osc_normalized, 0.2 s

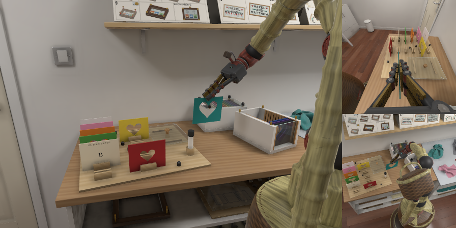R 524 -2 251, 10 77 -63, 99 -11 1, 2. Base. Camera -204 584 487, 83 -46 -32, -48 -87 0

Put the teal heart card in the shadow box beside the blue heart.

[-0.092, -0.265, 0.061, 0.012, -0.002, 0.014, 1.00, 0.000, 0.000, 0.000]
